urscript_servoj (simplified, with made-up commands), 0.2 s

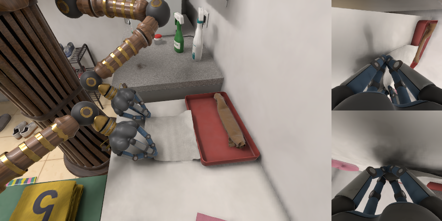R joints 66 69 -111 134 18 -72 8, 651 -198 854, 71 9 -70, 21 92 33, 0, tips 0 -8 179, 11 0 181, 0 11 181, -13 5 184. L joints 9 88 -116 127 44 -104 13, 549 -19 855, 65 20 -73, 19 89 41, 0, tips 0 8 183, 11 -1 184, 1 -10 182, -11 -1 181. Torso joints 268. Base. Camera 834 -444 1419, -26 62 -74, 94 33 -5
right: servoj([1.1539, 1.2045, -1.9330, 2.3353, 0.3214, -1.2612, 0.1468])
right: rq_move(255)
right: set_thumb([0.000, -0.008, 0.179])
right: set_index([0.011, 0.000, 0.181])
right: set_middle([0.000, 0.011, 0.181])
right: set_ring([-0.013, 0.005, 0.184])
left: servoj([0.1578, 1.5413, -2.0307, 2.2138, 0.7686, -1.8093, 0.2226])
left: rq_move(255)
left: set_thumb([0.000, 0.008, 0.183])
left: set_index([0.011, -0.001, 0.184])
left: set_middle([0.001, -0.010, 0.182])
left: set_ring([-0.011, -0.001, 0.181])
set_torso([0.268])
set_base([0.000, 0.000, 0.0000])

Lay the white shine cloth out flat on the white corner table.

right: servoj([1.1884, 1.2035, -1.9607, 2.3640, 0.3019, -1.2606, 0.1483])
right: set_thumb([0.000, 0.014, 0.165])
right: set_index([-0.023, 0.000, 0.157])
right: set_middle([0.000, -0.024, 0.156])
right: set_ring([0.027, 0.000, 0.157])
left: servoj([0.1143, 1.5591, -2.0508, 2.2183, 0.8014, -1.8048, 0.2765])
left: set_thumb([0.000, -0.020, 0.165])
left: set_index([-0.029, 0.000, 0.158])
left: set_middle([0.000, 0.026, 0.156])
left: set_ring([0.025, 0.000, 0.156])
set_torso([0.270])
set_base([0.000, 0.000, 0.0004])
